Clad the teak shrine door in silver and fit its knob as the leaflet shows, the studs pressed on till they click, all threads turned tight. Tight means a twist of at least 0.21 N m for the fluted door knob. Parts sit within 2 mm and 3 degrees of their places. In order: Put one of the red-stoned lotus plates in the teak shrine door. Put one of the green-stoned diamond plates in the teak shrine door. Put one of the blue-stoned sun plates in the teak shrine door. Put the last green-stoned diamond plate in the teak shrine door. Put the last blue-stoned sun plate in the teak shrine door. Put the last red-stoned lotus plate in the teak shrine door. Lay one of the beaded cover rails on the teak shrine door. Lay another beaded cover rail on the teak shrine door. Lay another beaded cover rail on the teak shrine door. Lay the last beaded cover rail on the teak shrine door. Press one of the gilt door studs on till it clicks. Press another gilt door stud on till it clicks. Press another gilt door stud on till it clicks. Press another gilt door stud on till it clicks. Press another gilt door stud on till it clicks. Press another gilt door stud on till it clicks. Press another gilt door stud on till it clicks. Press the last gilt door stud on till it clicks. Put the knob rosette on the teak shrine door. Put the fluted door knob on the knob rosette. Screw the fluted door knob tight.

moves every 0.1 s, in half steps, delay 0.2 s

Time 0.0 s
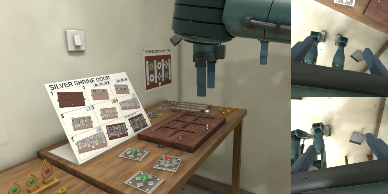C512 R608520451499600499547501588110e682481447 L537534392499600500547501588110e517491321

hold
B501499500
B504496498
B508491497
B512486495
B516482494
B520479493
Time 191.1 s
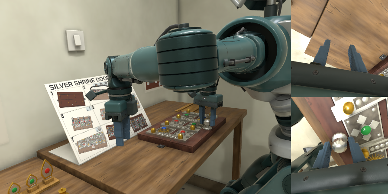C512 R560582460500600498433501574039e575506532 L478569394500600498531502595041e512508328

hold
hold
hold
R500500500500508500500
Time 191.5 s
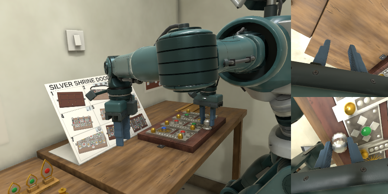C512 R560582460500600498433501574029e575506532 L478569394500600498531502595041e512508328

R500500500500544500500
R500500500498582501500
R500500500498598501500
R500500500500602500500e501510504
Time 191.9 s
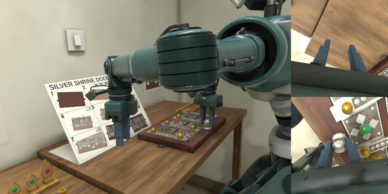C512 R560582460500600498444501583029e575506532 L478569394500600498531502595041e512508328

R500500500498602501500
R500500500498602501500
R499500498498602501500
R499500498498604501500
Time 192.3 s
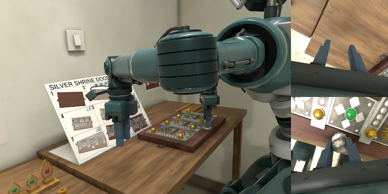C512 R560582461500600499518501598029e576509533 L478569394500600498531502595041e512509328

R499500498498602501500
R499500498498602501500
R499500498498604501500
R499500498499602502500
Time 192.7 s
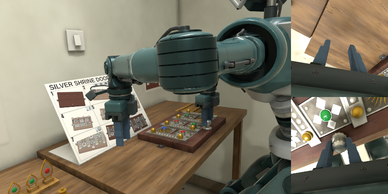C512 R560582461501600499582500557029e577514533 L478569394500600498531502595041e512509328

R499500498499602502500
R499500498499602502500
R499500498501602502500
R499500498501602502500
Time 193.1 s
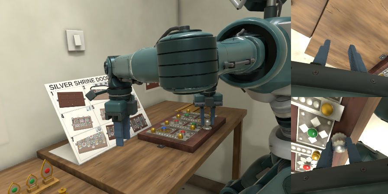C512 R560582461501600498596498473029e578520534 L478569394500600498531502595041e512509328

R499500498501602502500
R498500499501602502500
R498500499501602502500
R498500499501602502500
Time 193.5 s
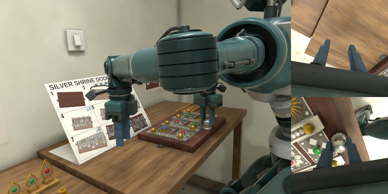C512 R560582461501600498557497418029e580524534 L478569394500600498531502595041e512509328

R498500499501602502500e505518496
R498498499501602502500
R498498499501602502500
R498498499500600500500
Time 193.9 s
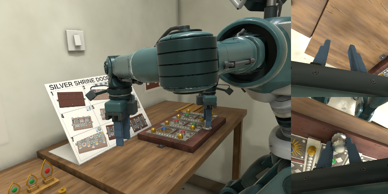C512 R560582460501600497483497402029e581529534 L478569394500600498531502595041e512508328

R498498499500588500500
R498498499502574499500
R498498501502560499500
R500498500500548500500
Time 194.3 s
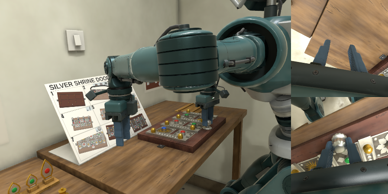C512 R560583460500600497418499443029e583536532 L478569394500600498531502595041e512508328

R500498500500530500500
hold
hold
hold
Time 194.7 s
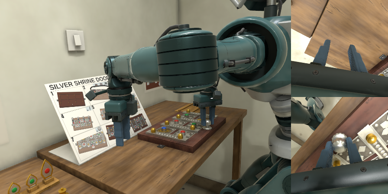C512 R560582460501600498405500467029e584538532 L478569394500600498531502595041e512508328

hold
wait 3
R500498500500502500521
hold
hold
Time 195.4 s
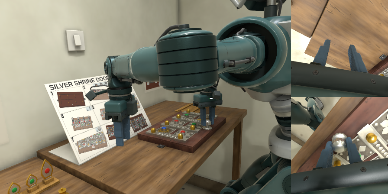C512 R560582460501600498405500468035e584538532 L478569394500600498531502595041e512508328

hold
hold
hold
R500490500
R500474500
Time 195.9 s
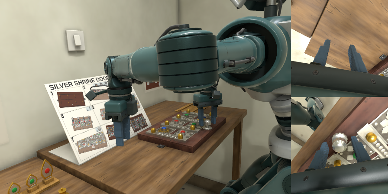C512 R560582460501600498405500469050e584538532 L478569394500600498531502595041e512508328

R501450502500492500500e483452507
R502424506500480500500e477418513
R509418514500472500500e488404522
R517432528500468500500e511420530
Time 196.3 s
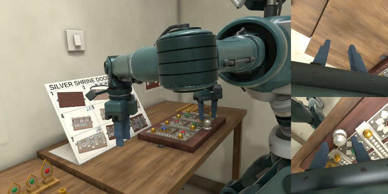C512 R560574461500600498407500464050e582533533 L478569394500600498531502595041e512508328

R521450542499466498500
R525466549499466498500
R528480552499466498500
R528488552501466498500
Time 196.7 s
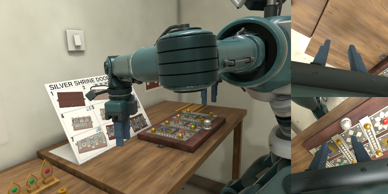C512 R565559469501600498420499440050e587515541 L478569394500600499531502595041e512508328

R527492553502466499500
R527496553500466500500
R527498553499466498500
R526500551501466498500
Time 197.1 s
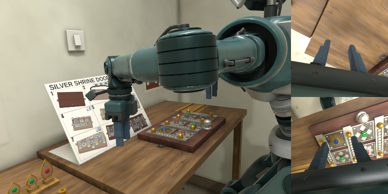C512 R571557481501600498439499421050e601515550 L478569394500600499531501595041e512508328

R528500552501466498500
R529500554500466500500
R528500556500466500500
R527500561501466498500
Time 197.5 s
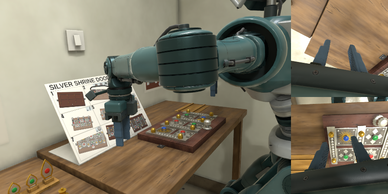C512 R576557491502600498459499409050e613515554 L478569394500600499531501595041e512508328

R530500564499466498500
R536500571499466498500
R536500564502470499500
R530500549502480499500
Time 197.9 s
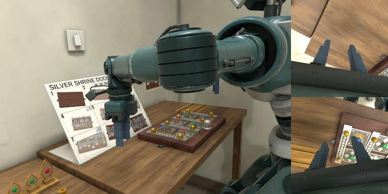C512 R584557507502600499487499401050e640514555 L478569394500600499531501595041e512508328

R518500530500488500500
hold
R501500502
hold
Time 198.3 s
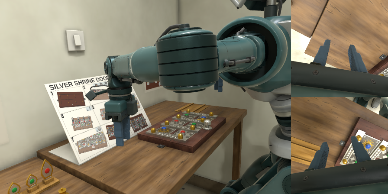C512 R589557514502600499497499400050e651513553 L478569394500600499531502595041e512508328

hold
hold
hold
hold
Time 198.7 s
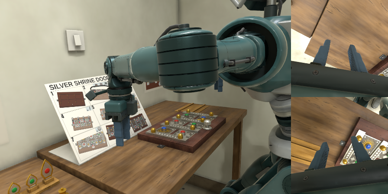C512 R589557514502600499497499400050e651513553 L478569394500600498531502595041e512508328

hold
hold
hold
hold
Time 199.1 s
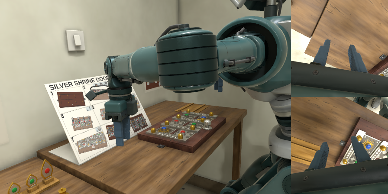C512 R589557514502600499497499400050e651513553 L478569394500600498531502595041e512508328

done
